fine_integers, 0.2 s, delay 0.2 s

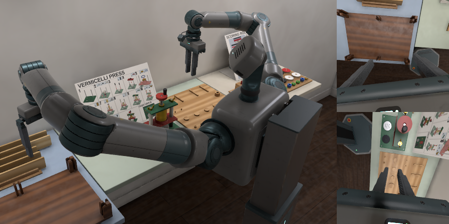R 494 -269 314, 0 0 -100, 98 -22 0, 30. L 501 519 341, 0 0 -100, 0 -100 0, 128. Base. Camera -373 969 1080, 52 -65 -56, -77 -64 3
49380,-26929,31391,-24492,-19674,-21,3023,50088,51945,34068,31404,12,-24,12800,0,0,0

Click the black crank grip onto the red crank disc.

done
